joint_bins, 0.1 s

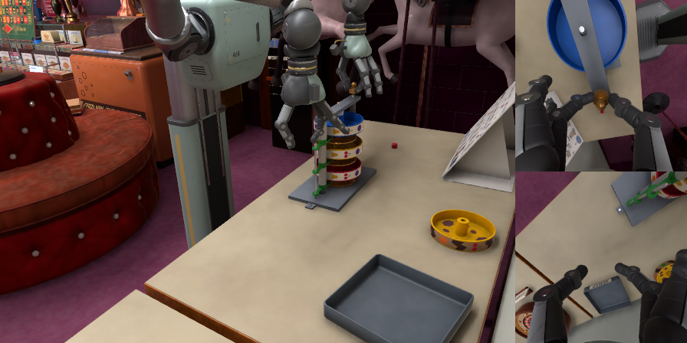R joints 135 46 -134 106 -74 26 83, 512 -318 1047, -1 0 -100, 51 86 -1, 41, tips 0 -30 145, 23 102 129, 0 29 147, -23 98 133. L joints 127 19 -111 109 -70 29 160, 472 52 1072, 1 -1 -100, -94 33 -1, 18, tips 0 19 144, 23 -78 145, 0 -16 146, -23 -77 145. Torso joints 730. Base. Camera 942 -1075 1385, -54 73 -43, 82 57 -6

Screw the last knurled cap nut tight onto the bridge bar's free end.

128 128 128 128 128 128 128 83 128 128 128 128 128 128 128 128 128 128 128 128 127 128 128 128 128 127 128 6 128 128 128 128 128 128 128 128 128 128 128 128 128 128 128 128
